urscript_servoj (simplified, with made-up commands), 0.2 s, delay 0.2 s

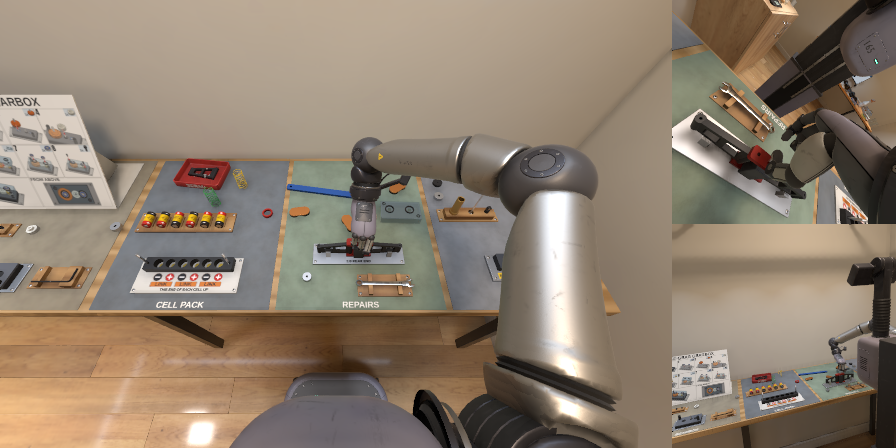R joints 107 22 51 81 142 86 46, 430 -68 86, -1 0 -100, -99 11 1, 9, tips 15 24 90, 15 55 92, 5 37 62, -8 34 55. Torso joints 781. Base. Head 0 56. Camera 123 -1 620, 56 0 -83, 0 -100 0
servoj([1.8603, 0.3825, 0.8913, 1.4146, 2.4834, 1.5085, 0.7999])
rq_move(227)
set_thumb([0.015, 0.024, 0.090])
set_index([0.015, 0.055, 0.092])
set_middle([0.005, 0.037, 0.062])
set_ring([-0.008, 0.034, 0.055])
set_torso([0.781])
set_base([0.000, 0.000, 0.0000])
set_head([0.0011, 0.9761])

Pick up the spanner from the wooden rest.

servoj([1.9107, 0.5465, 0.8176, 1.6871, 2.3926, 1.4355, 0.7798])
set_index([0.015, 0.054, 0.092])
set_base([0.000, 0.000, -0.0001])
set_head([-0.0004, 0.9737])
